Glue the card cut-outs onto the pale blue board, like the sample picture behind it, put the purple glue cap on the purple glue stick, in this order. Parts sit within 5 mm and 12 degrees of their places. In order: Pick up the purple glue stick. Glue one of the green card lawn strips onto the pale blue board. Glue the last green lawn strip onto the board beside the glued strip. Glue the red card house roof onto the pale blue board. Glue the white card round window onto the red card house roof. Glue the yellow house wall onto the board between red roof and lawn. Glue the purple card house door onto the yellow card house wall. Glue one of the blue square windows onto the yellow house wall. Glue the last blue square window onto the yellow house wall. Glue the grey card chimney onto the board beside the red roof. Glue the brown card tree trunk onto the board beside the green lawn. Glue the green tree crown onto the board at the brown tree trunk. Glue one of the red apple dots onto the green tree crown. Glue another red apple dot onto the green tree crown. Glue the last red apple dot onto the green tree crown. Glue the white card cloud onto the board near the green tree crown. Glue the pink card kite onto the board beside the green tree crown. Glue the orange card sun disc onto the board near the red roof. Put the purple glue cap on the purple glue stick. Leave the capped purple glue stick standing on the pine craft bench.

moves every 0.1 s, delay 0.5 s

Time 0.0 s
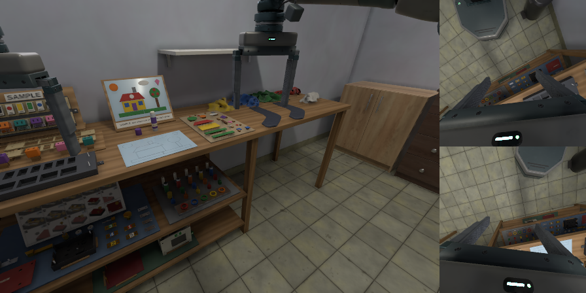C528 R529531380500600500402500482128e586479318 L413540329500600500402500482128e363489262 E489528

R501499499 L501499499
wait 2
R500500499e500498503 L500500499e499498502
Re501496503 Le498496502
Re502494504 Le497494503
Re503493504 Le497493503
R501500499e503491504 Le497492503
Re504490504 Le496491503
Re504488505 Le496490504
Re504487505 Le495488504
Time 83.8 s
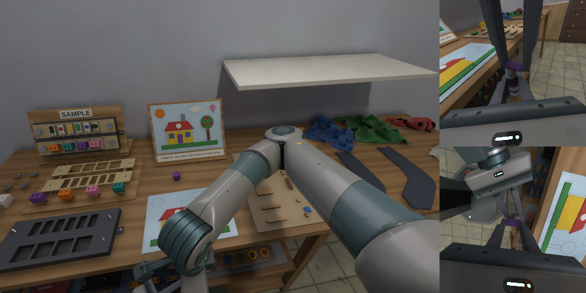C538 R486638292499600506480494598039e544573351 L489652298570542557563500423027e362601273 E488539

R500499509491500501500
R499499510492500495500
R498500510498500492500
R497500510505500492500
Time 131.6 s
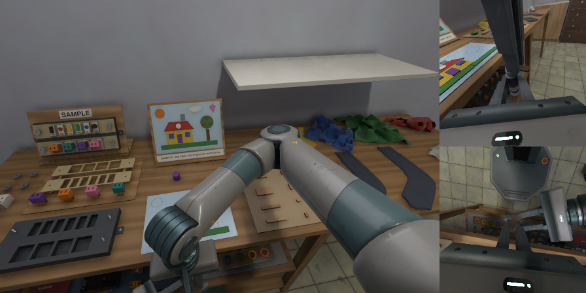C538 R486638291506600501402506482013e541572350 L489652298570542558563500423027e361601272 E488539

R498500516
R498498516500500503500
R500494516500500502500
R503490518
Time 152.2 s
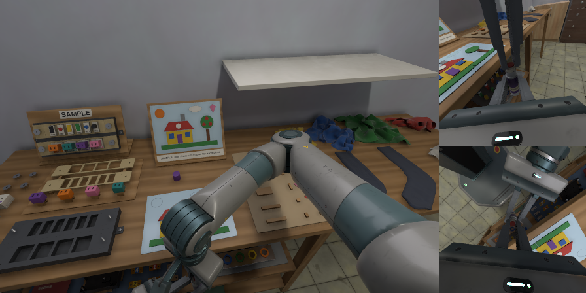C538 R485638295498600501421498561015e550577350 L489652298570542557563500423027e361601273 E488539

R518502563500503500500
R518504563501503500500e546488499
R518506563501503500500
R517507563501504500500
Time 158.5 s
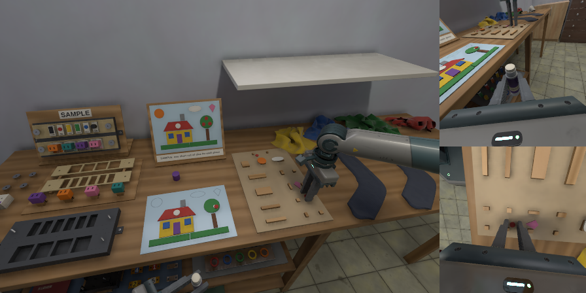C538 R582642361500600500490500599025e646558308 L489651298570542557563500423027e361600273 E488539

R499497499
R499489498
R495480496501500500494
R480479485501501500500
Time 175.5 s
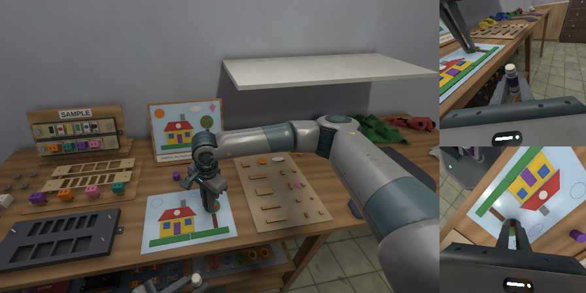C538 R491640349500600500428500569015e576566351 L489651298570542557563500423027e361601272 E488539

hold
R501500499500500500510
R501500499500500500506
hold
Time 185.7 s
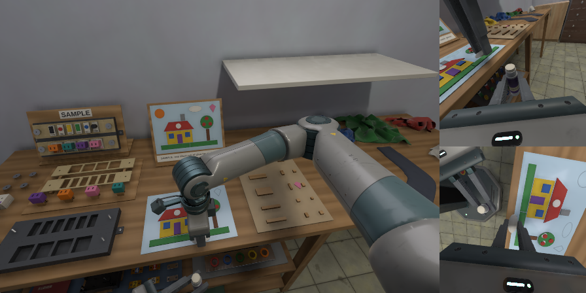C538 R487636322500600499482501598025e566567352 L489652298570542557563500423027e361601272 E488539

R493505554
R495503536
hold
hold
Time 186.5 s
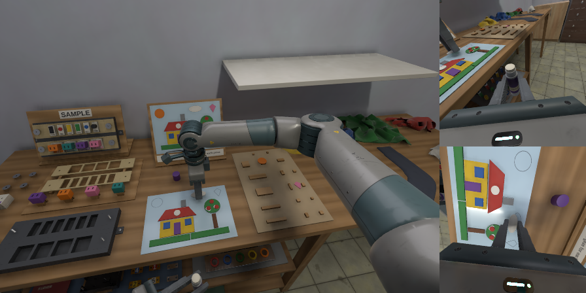C538 R481640364500600499482501598025e565565353 L489652298570542557563500423027e361601272 E488539

R501504499
R501507499
R501509499
R500507499
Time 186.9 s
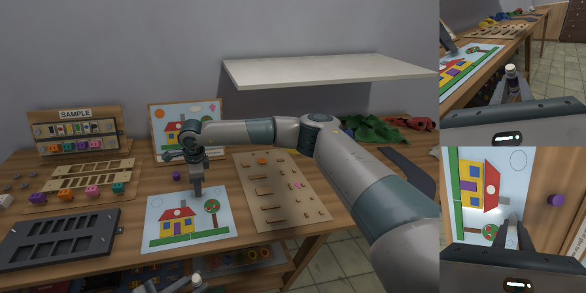C538 R481640365500600500482500598025e565565353 L489651298570542557563500423027e361601272 E488539

R500504499
hold
R501501499
R501501499500500500510
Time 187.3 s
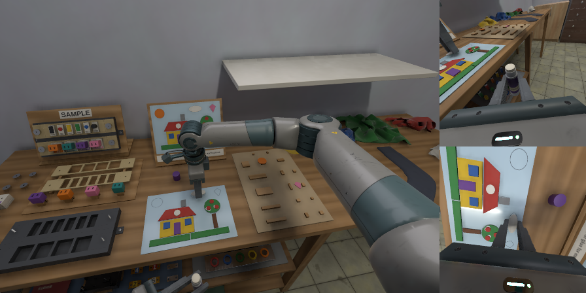C538 R481642365500600500482500598025e565566353 L489652298570542557563500423027e361601272 E488539

R501501499500500500506
hold
hold
R501499499
R503491499
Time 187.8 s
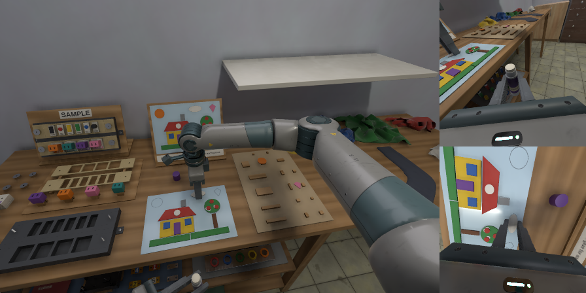C538 R481643365500600500482500598025e565567352 L489652298570542557563500423027e361601273 E488539

R508482500
R525480502
R544485504
R559492505500501500500
R566495506500501500515
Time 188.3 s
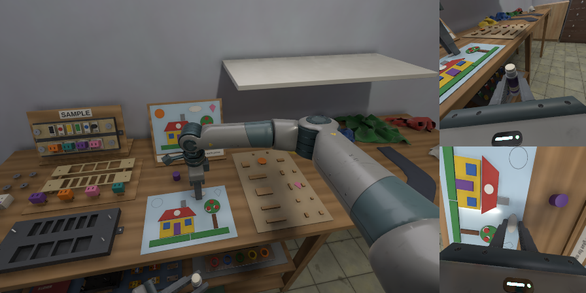C538 R481643365500600500482500598031e565567352 L489652298570542557563500423027e361601273 E488539

R567496506e559492487
R567497506
R566497505
R566497506
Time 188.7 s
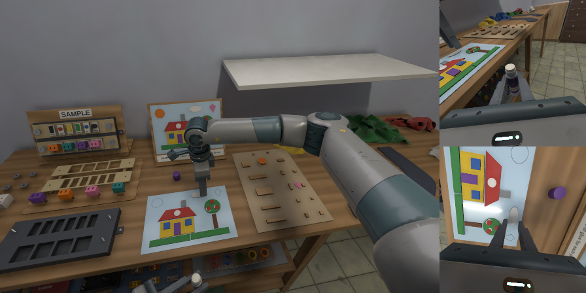C538 R488638366500600500482500598031e572564352 L489651298570542557563500423027e362601272 E488539

R566496506499501500500
R566496506
R566497506
R565497506
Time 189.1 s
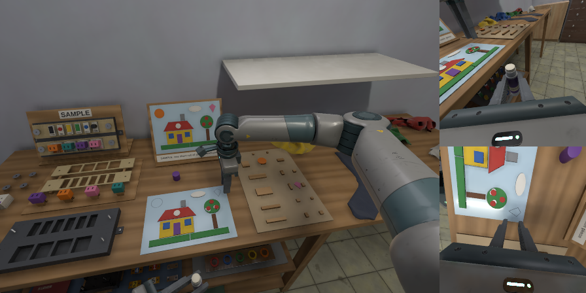C538 R510637368500600501483499599031e592561348 L489651298570542557563500423027e361601272 E488539

R565498506e543492470
R566499506
R566500506500501499500
R565500506
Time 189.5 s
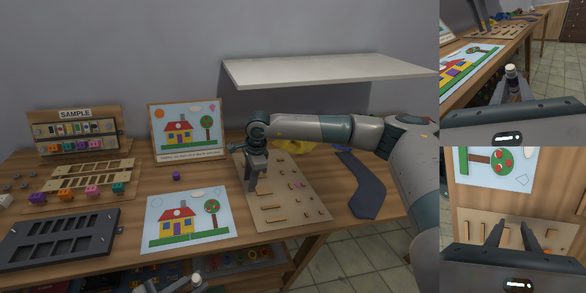C538 R532636370499600500484500599046e611560339 L489651298570542557563500423027e361600272 E488539

R560501505
R553501505
R536501502
hold
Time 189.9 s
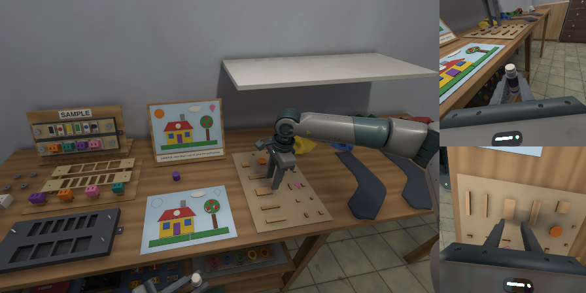C538 R554636373499600499484500599046e627558329 L489652298570542557563500423027e361601272 E488539

hold
hold
hold
hold
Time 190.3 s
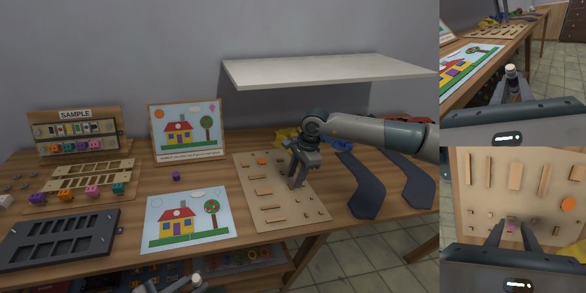C538 R575637375499600499485500599046e638557318 L489652298570542557563500423027e361601272 E488539

hold
R498498499
hold
hold
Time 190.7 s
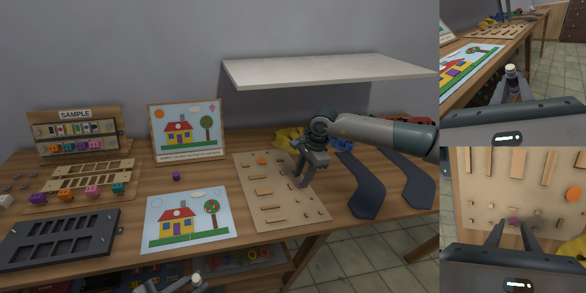C538 R580637375500600499485501599046e640557316 L489652298570542557563500423027e361601272 E488539

R499498499
hold
hold
R499508498
R499517498
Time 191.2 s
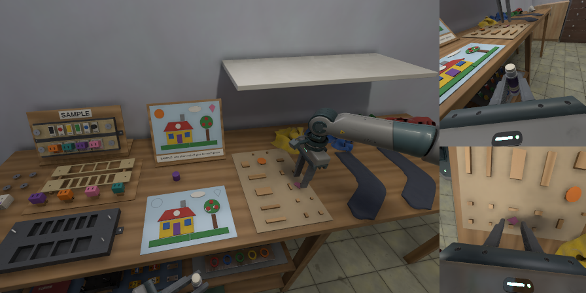C538 R579637375500600499485501599046e639557316 L489652298570542557563500423027e361601273 E488539

R499519498
R499513499
R499506499
hold
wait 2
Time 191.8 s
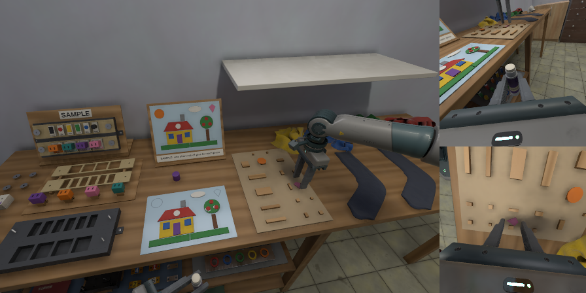C538 R579639375500600499485501599046e639558316 L489652298570542557563500423027e361601273 E488539

R500499499501500500492
hold
R500499499500500500492
hold
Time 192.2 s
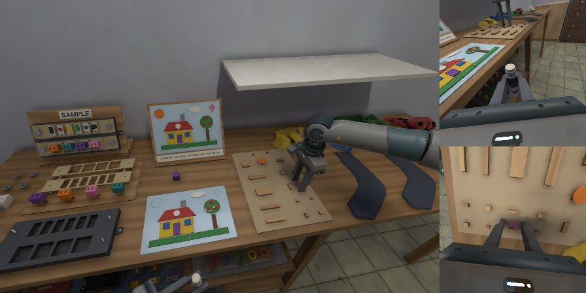C538 R579643375500600499485501599046e639559317 L489652298570542557563500423027e361601272 E488539

hold
hold
R499493498500500500492
R497482497
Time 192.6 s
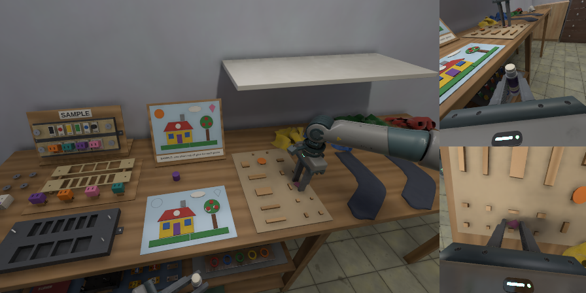C538 R579643375500600500485500599038e639559316 L489652298570542557563500423027e361601272 E488539

R488477489e501489501
R472480474
R457488461500500500500
R449493454
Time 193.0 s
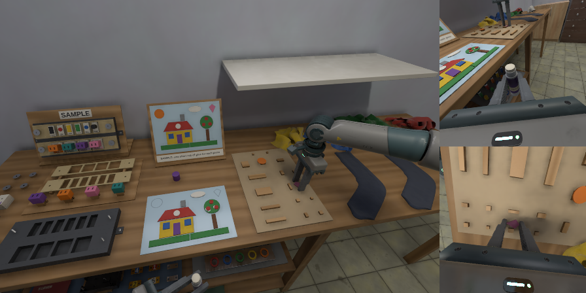C538 R579643375500600500485500599036e639559316 L489652298570542557563500423027e361601273 E488539

R446496452
R446497451
R446498451
R447498451501500500500
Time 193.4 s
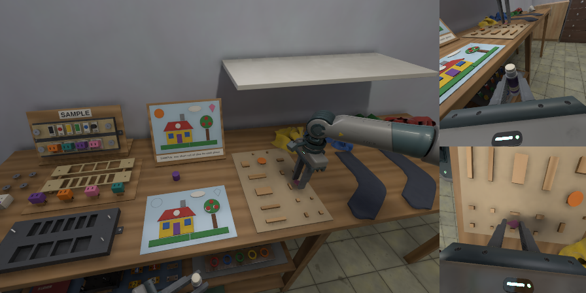C538 R576637372500600500485500599036e639556317 L489651298570542557563500423027e361600273 E488539

R447499452e466508529
R446499452501499501500e460508531
R446499452501499501500e452510533
R446500452e446512534
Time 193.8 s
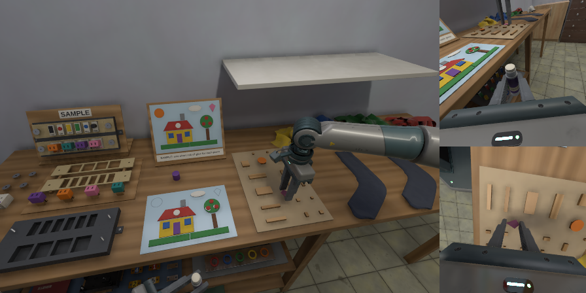C538 R558635356500600500485500599036e635557322 L489651298570542557563500423027e361600273 E488539

R446499452
R447499452501500501500
R447499451
R447500452
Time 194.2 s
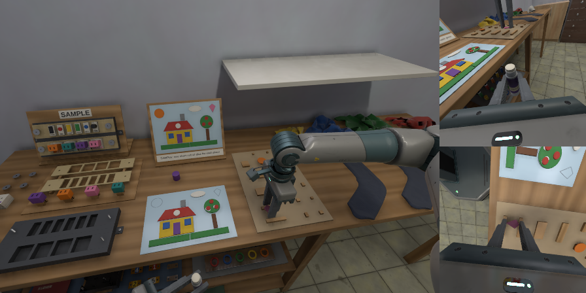C538 R540635341500600502485498599036e624560331 L489651298570542558563500423027e361601273 E488539

R447500452501500500500
R446500452501499500500e409514515
R447499452
R448499453501499501500
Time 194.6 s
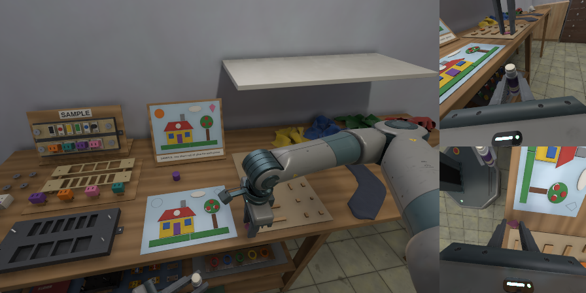C538 R521635325500600503484497599036e604565343 L489652298570542557563500423027e361601273 E488539

R456502459501500501500
R470508471
R484509484
R494507493
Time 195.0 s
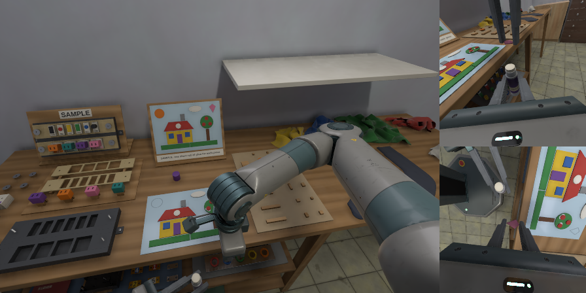C538 R503635309500600504484496599036e575571351 L489651298570542557563500423027e361601273 E488539

hold
hold
hold
R500500503499500500500
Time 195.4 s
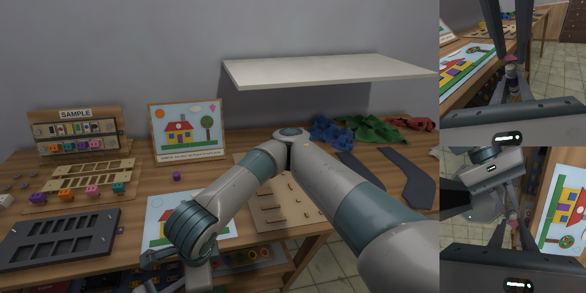C538 R488636295499600506483494598036e548575350 L489652298570542557563500423027e362601273 E488539

R500499508497500500500
R499499511496500500500
R500498513495500500500
R501494515
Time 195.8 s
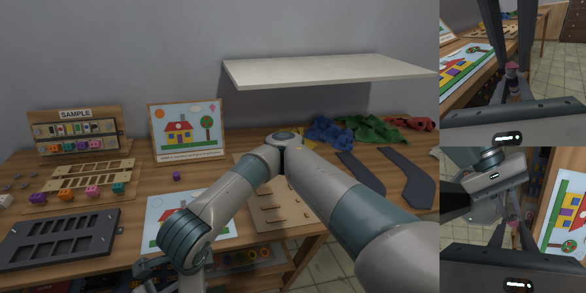C538 R486638293499600506483494598036e545577350 L489652298570542557563500423027e361601272 E488539

R503490521
R507490536500500500500
R511494551
R514499562
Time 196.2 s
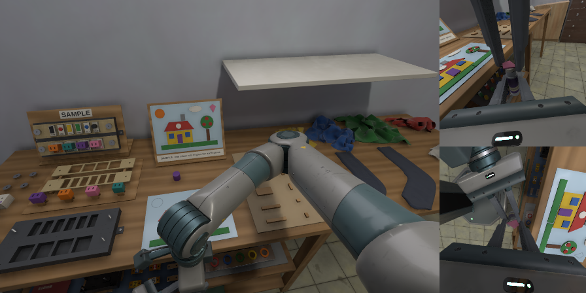C538 R485638296499600502483498599036e548577350 L489652298570542557563500423027e362601273 E488539

R515501566
R515502567
R514504567e536488498
R514505567
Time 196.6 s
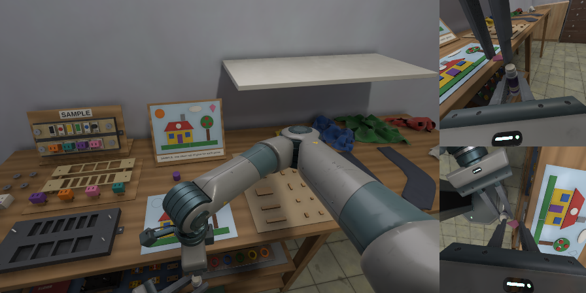C538 R486635305500600500483500599036e555574351 L489652298570542557563500423027e362601273 E488539

R514506567
R515506567
R515507566501500500500
R513506561
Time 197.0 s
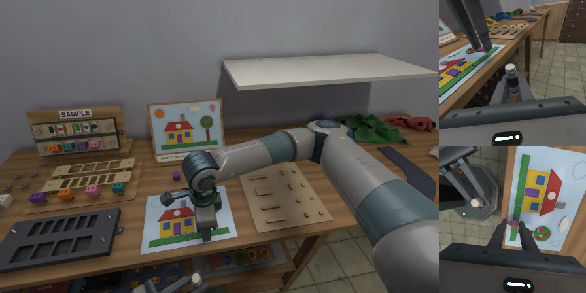C538 R491636327500600499483501599036e571570351 L489652298570542557563500423027e361601272 E488539

R512505554
R508503536
hold
hold
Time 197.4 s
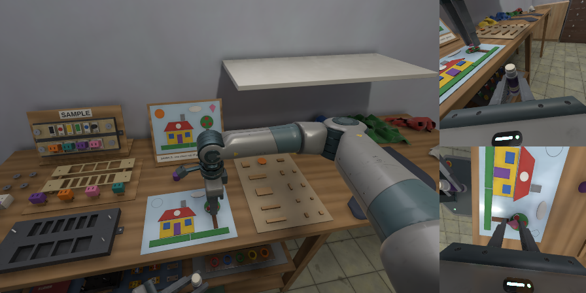C538 R496638350500600499483501599036e580567350 L489652298570542557563500423027e361601272 E488539

hold
hold
R500504498
R500508498
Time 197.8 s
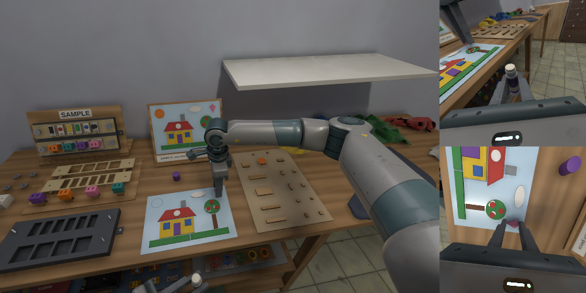C538 R499640367500600499483501599036e583566350 L489652298570542557563500423027e361601272 E488539

R500509498
R500507499
R501504499
hold
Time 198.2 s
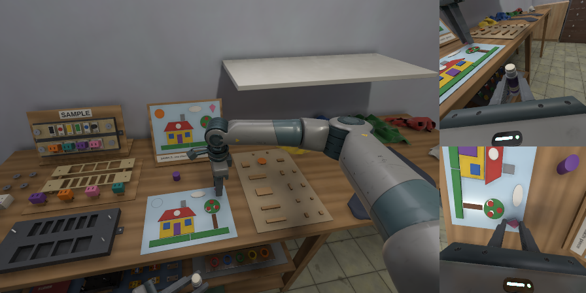C538 R500640367500600500483500599036e583566350 L489652298570542557563500423027e361601272 E488539

hold
R501500499500500500510
R500500499500500500506
hold
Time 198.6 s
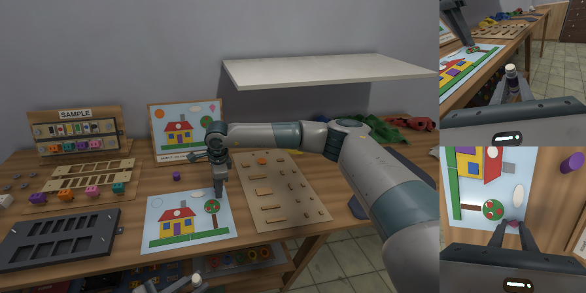C538 R499643367500600500483500599036e582568350 L489652298570542557563500423027e361601272 E488539

hold
R501498499
R502490500
R505481503
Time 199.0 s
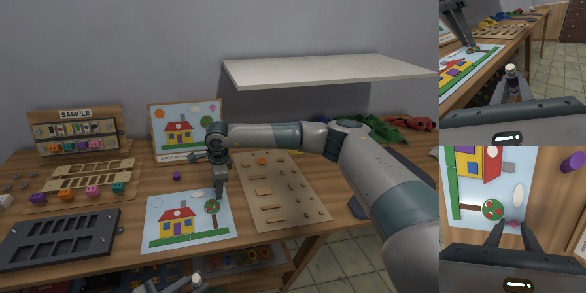C538 R499644367500600500483500599046e583568350 L489652298570542557563500423027e361601272 E488539

R518479515500499500500
R533484526500497500500
R545490536500496500500
R549493540500496500507
R550494541500496500500
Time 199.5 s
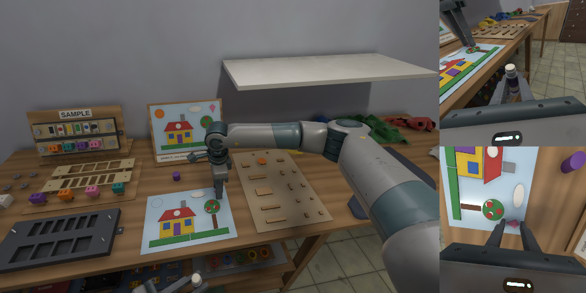C538 R500643367500600500483500599042e583568350 L489652298570542557563500423027e361601272 E488539

R550495541500496500500
R551496541500496500500
R550498541501496500500
R550499541501496500500
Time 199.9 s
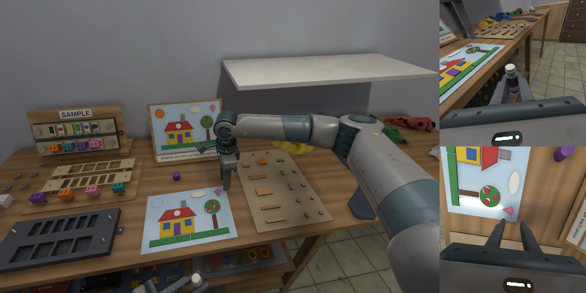C538 R508638374500600500481500598042e589564349 L489652298570542557563500423027e361601272 E488539

R550500540501496500500
R547500537501496499500
R541501532501497499500
R527500521
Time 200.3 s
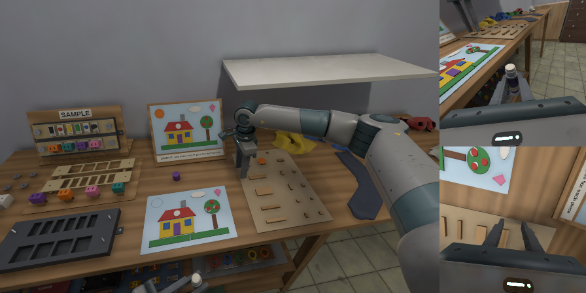C538 R525636389500600499476501597049e598562345 L489652298570542557563500423027e361601272 E488539

R513500510500499500500
hold
R500499500
hold
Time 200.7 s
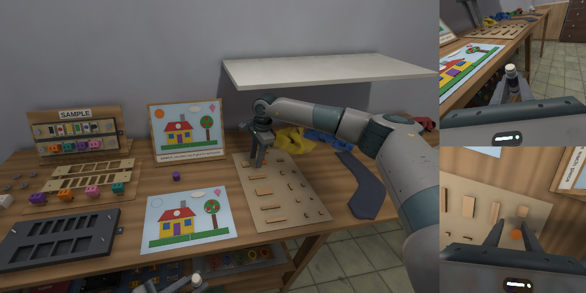C538 R542636402499600499471500596049e603561343 L489652298570542557563500423027e361601272 E488539

hold
R500505498
R499510498
R499512498
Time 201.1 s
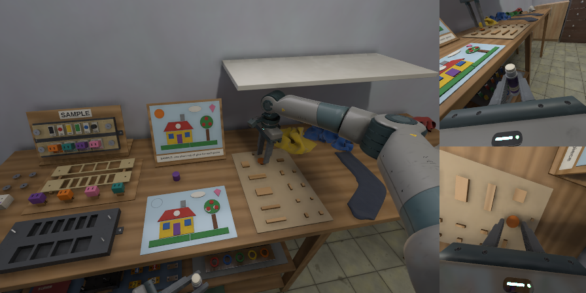C538 R549637408499600499469500595049e604561343 L489652298570542557563500423027e361601272 E488539

R499509499
hold
hold
hold
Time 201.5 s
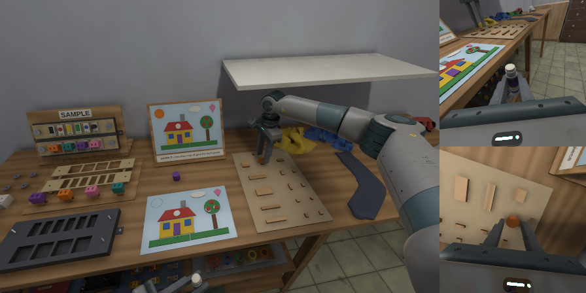C538 R549637408500600499469500595049e604561343 L489652298570542557563500423027e361601272 E488539

R501499499501500500492
hold
R500499499500500500492
hold
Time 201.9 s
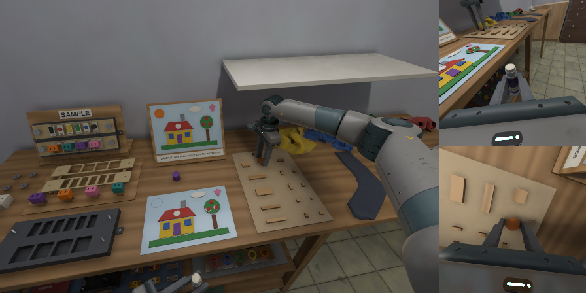C538 R549641408500600499469500595049e603563343 L489652298570542557563500423027e361601272 E488539

hold
hold
R500494498500500500492
R500486497e500492501
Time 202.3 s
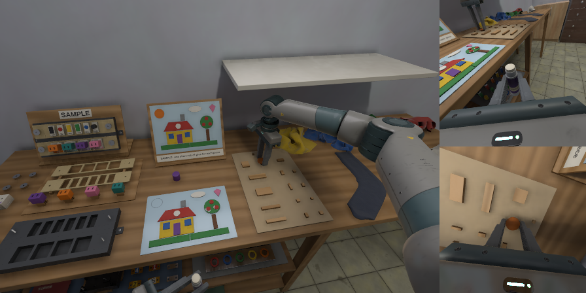C538 R549641408500600500469500595039e604563343 L489652298570542557563500423027e361601272 E488539

R494481486e505489499
R484482468
R474488450500499500500
R469493441
R468497438
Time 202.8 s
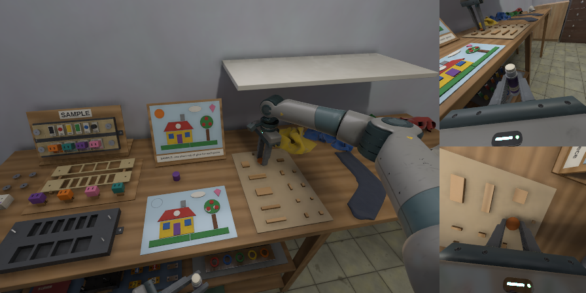C538 R549641408500600499469500595039e603563343 L489652298570542557563500423027e361601272 E488539

R467499437499499500500
R468500437
R468500437500499500500
R468500437
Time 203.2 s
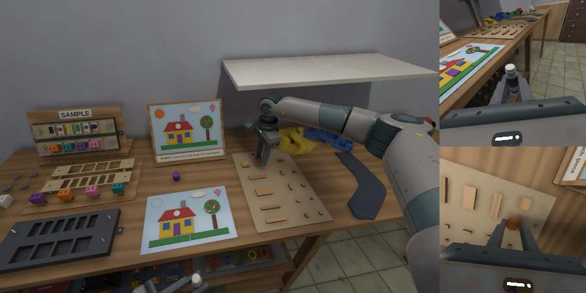C538 R544635399500600500469500595039e607560342 L489652298570542557563500423027e361601272 E488539

R467500437501499501500e487504506
R467500437
R467500437
R467500437500499501500
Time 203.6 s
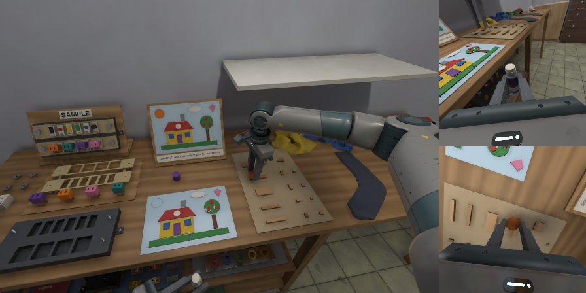C538 R533635379500600501468499595039e609561341 L489652298570542557563500423027e361601272 E488539

R468500437
R468500438
R468500438501499500500
R468500438e448511514
